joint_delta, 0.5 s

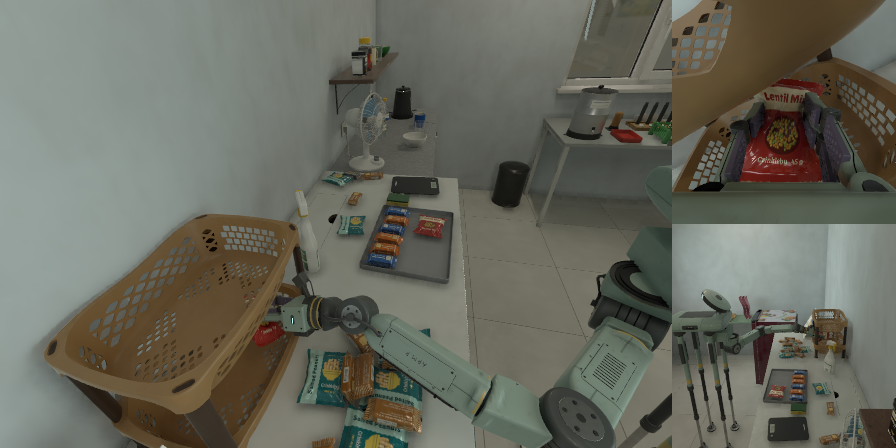R joints -58 95 81 81 127 31 -12, 1020 165 1076, 97 -6 -24, -17 -87 -46, 50. Torso joints 619. Base. Camera 694 570 1627, 24 -79 -56, -97 -24 -7

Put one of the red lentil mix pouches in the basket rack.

R501567583497469440653499 T499 B500500500
